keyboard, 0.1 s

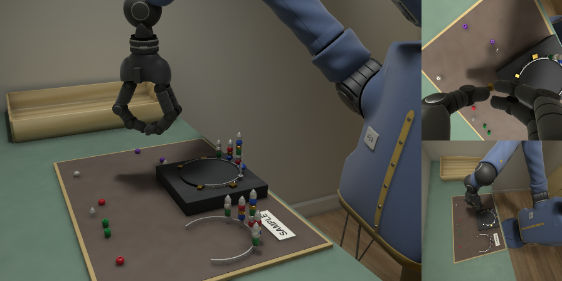R -139 350 928, -1 100 0, 97 1 -22, 2, tips 0 -15 158, 15 12 160, -15 9 159. Base. Camera 1262, 0 37 93, 100 0 0

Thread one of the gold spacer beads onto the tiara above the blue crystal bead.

> d20 r7 s4 q2 x2
